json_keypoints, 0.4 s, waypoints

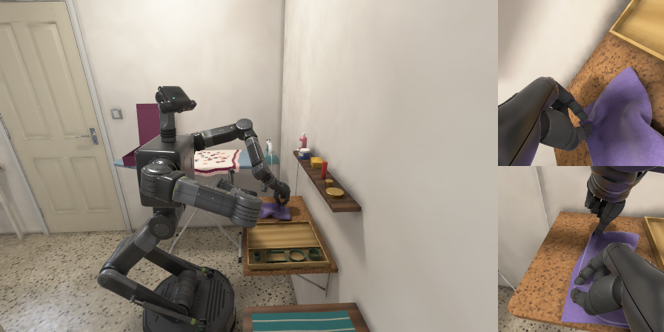R 372 86 41, 10 58 -81, 99 -14 1, 0, tips 15 38 124, 17 57 125, 6 45 65, -10 42 58, -22 41 52. L 531 62 40, 4 23 -97, -99 14 -1, 0, tips 15 -36 123, 17 -54 124, 7 -44 65, -10 -42 58, -22 -41 53. Base. Camera 343 -934 643, 2 93 -36, 100 -3 -2
{"right": {"points": [360.0, 16.0, 137.8, 361.7, 87.3, 40.7, 381.4, 84.4, 41.0], "thumb": [15.1, 37.6, 123.6], "index": [16.7, 57.1, 125.0], "middle": [6.3, 44.7, 64.5], "ring": [-10.3, 41.9, 57.6], "little": [-21.9, 40.9, 52.2]}, "left": {"points": [526.1, 34.6, 157.0, 521.4, 63.7, 40.3, 541.2, 60.9, 40.5], "thumb": [15.5, -36.3, 123.4], "index": [16.8, -54.3, 123.6], "middle": [6.5, -44.2, 65.1], "ring": [-9.7, -42.2, 57.6], "little": [-21.5, -41.0, 52.5]}, "base": [0.0, 0.0, 0.000]}

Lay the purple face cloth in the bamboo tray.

{"right": {"points": [360.2, 15.9, 138.1, 346.8, 89.0, 40.6, 396.3, 81.8, 41.2], "thumb": [15.3, 15.6, 123.9], "index": [15.0, 78.1, 125.3], "middle": [6.3, 43.7, 73.5], "ring": [-10.3, 39.9, 65.6], "little": [-20.9, 39.5, 58.3]}, "left": {"points": [525.5, 34.9, 156.9, 505.9, 66.0, 40.0, 555.6, 59.0, 40.5], "thumb": [15.1, -16.4, 124.6], "index": [15.3, -78.0, 125.7], "middle": [6.5, -43.6, 74.7], "ring": [-9.7, -40.2, 65.6], "little": [-20.5, -39.0, 59.5]}, "base": [0.2, 0.0, 0.000]}
